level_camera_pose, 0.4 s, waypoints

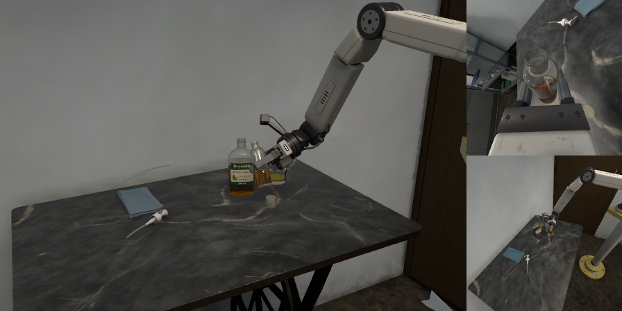R 54 396 1030, -82 34 -46, -23 53 82, 36. Camera 527, 0 33 94, 100 1 0
R514599507418534454477553582036

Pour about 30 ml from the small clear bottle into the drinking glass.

R528601525418534454498578563034
